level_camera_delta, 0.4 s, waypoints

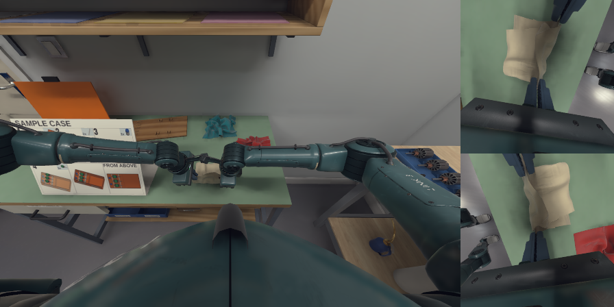R -23 514 331, -17 95 27, 2 -27 96, 2. L -143 514 341, 15 95 29, -2 29 -96, 5. Base. Head 0 48. Camera 576, 0 74 67, 100 0 0

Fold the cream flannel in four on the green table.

R500518480503500500498 L499519481503500500502 B500500500 E500500
